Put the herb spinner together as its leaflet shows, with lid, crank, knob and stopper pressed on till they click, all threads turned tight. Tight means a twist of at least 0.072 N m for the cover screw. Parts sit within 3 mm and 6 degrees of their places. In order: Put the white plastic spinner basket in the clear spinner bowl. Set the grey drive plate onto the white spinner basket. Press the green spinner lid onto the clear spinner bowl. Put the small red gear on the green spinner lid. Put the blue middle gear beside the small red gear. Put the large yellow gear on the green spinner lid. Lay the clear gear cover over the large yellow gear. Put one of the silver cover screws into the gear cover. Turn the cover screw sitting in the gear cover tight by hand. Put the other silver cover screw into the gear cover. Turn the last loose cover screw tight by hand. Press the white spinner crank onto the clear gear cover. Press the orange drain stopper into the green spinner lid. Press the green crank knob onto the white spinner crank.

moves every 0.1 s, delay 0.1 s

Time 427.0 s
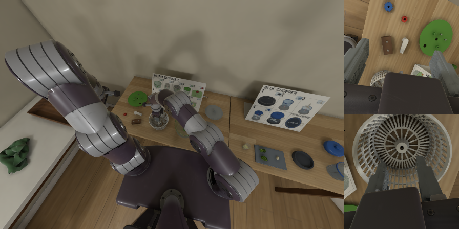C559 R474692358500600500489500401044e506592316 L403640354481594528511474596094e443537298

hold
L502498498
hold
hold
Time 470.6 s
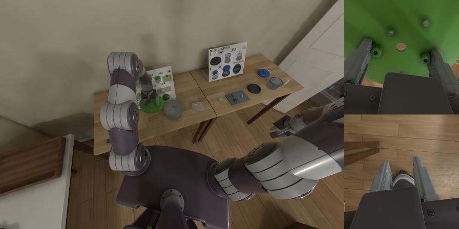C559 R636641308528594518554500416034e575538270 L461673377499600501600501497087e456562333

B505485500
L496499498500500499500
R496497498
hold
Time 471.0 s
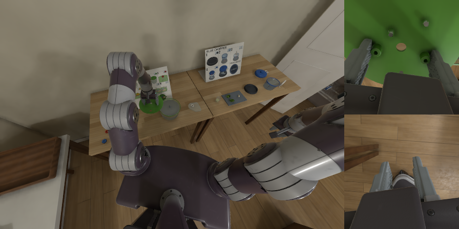C559 R636640308529594518554500416034e577538270 L461673377500600500600500497087e459562333

hold
hold
hold
hold
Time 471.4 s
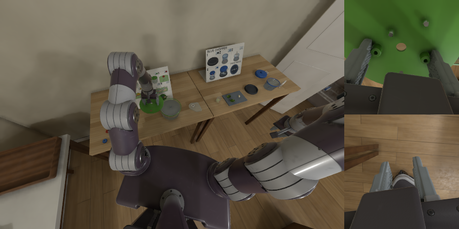C559 R637640308529594518554500416034e579538271 L462673377500600500600500497087e460562333

hold
L500499499500501500500
L511500501500507500500
L524501503500515500500
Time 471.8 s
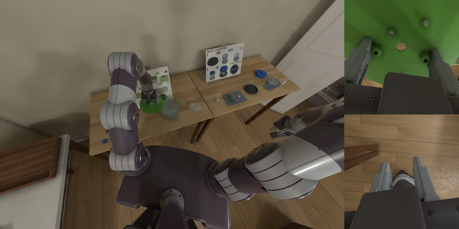C559 R637640308529594518554500416034e579538271 L463673378500600500600500495087e461562334

L536502504500523500500
L544503505500528499500
L548504506501529499500
L547505505500529499500
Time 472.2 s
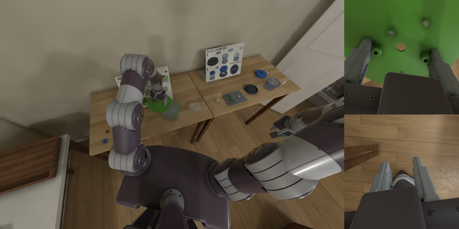C559 R637640308529594518554500416034e579538271 L480675380500600500591500459087e469565335

L537510504500523499500
L525516503501516499500
L513520502501508499500
L504519500500503499500
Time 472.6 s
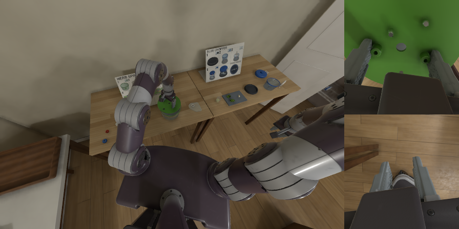C559 R637640308529594518554500416034e579538270 L495681382500600500575500433087e479571337

L500511499
L499502499501500500500
hold
hold
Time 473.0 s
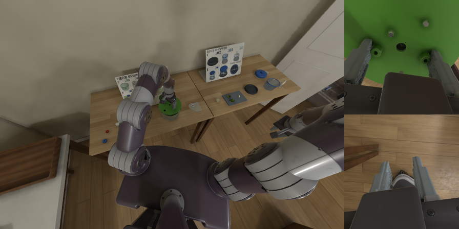C559 R637640307529594518554500416034e579538270 L496685382500600500574500432087e481575338

hold
L500499499
L501500498
hold
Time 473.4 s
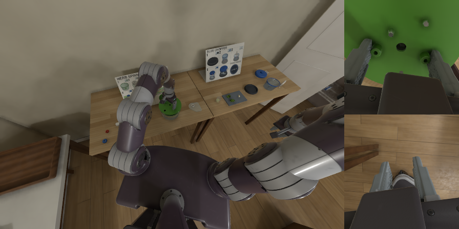C559 R637640308529594518554500416034e579538270 L496685382500600500574500432087e481575339

hold
L499501499
L499503499
L499504499
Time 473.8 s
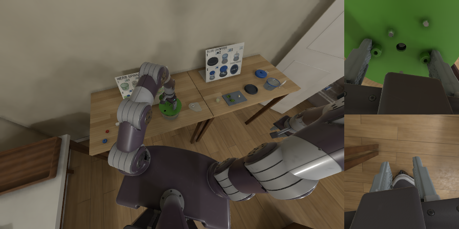C559 R637640308529594518554500416034e579538271 L496686382500600500574500432087e481576339

L499504499
L499505499
L499505499
L499504499
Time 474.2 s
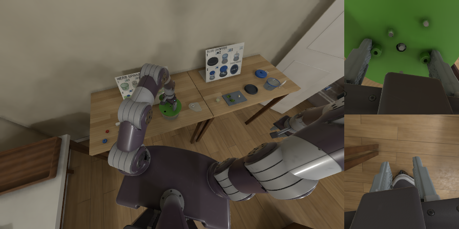C559 R637640308529594518554500416034e579538270 L496688382500600500574500432087e481578339

L499503499
L499503498
L499499500500500500500
L499499499
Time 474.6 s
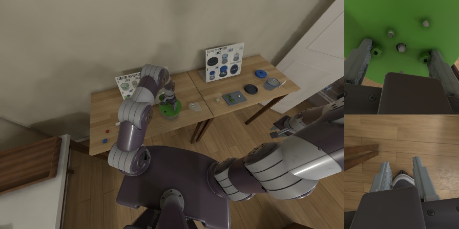C559 R637640308529594518554500416034e579538271 L496689382500600501574500432087e481578340

hold
hold
hold
hold
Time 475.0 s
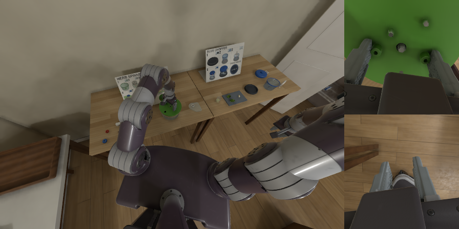C559 R637640308529594518554500416034e579538270 L496689382500600501574500432087e482578339

hold
L499499499499500500500
hold
L498500498
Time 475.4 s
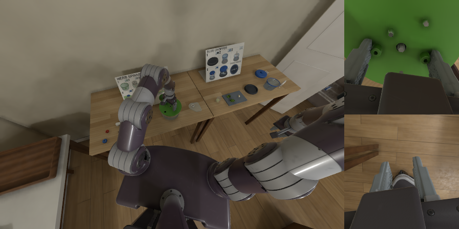C559 R637640308529594518554500416034e579538270 L496689382500600500574500432087e482578340

hold
L499499498
L500499498
hold
L500499499
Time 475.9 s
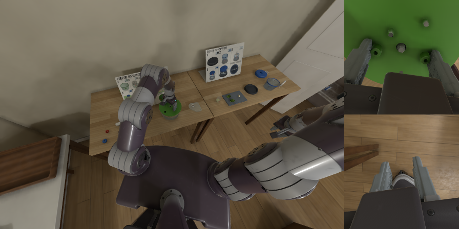C559 R637640307529594518554500416034e579538270 L496689381500600500574500432087e482578339

hold
L500499500
hold
L499499500
L498499499
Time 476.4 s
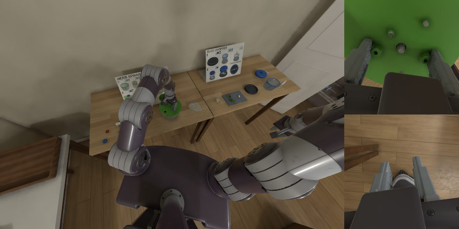C559 R637640308529594518554500416034e579538270 L496689382500600500574500432087e482579340

hold
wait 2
L500500499
L500501499
L499502498
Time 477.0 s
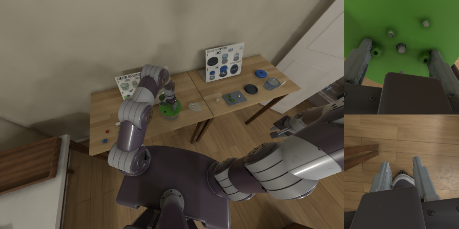C559 R637640308529594518554500416034e579538270 L496689382500600500574500432087e482579340

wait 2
L499503498
hold
L499505498
hold
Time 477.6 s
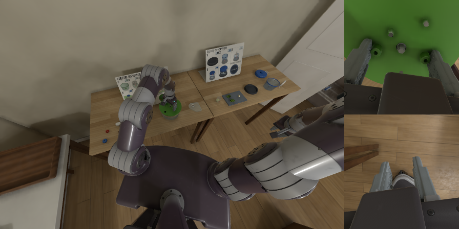C559 R637640308529594518554500416034e579538271 L496690382500600500574500432087e482579340

L499506498
L499507498
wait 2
L499505498
L499504498
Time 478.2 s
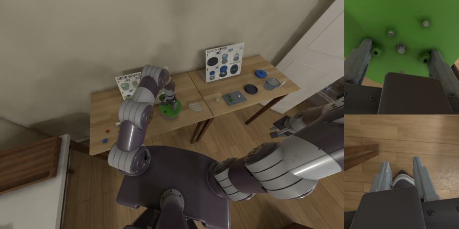C559 R637640308529594518554500416034e579538271 L496690382500600500574500432087e482579341

L499502498
L499501498
L499500498
hold
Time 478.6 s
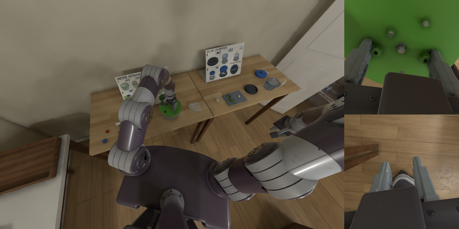C559 R637640308529594518554500416034e579538271 L496689382500600500574500432087e482579340

hold
L499502499
L499504499
L499506499
L499508499
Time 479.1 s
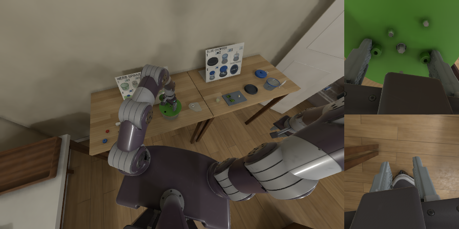C559 R637640308529594518554500416034e579538271 L496690382500600500574500432087e482579341

L499510498
L499511498
hold
hold
L499507498
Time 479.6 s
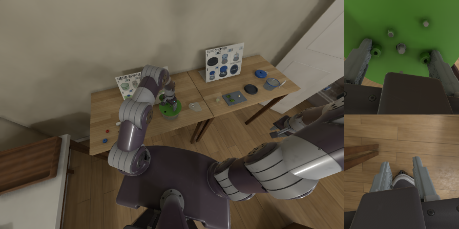C559 R637640308529594519554500416034e579538272 L496690383500600501574500432087e482580341

L499504498
L499502498
L499499498
hold
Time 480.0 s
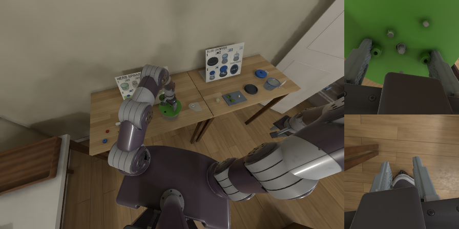C559 R637640308529594518554500416034e579538271 L496690382500600500574500432087e482579340

hold
hold
L499499498499500500510
hold
hold
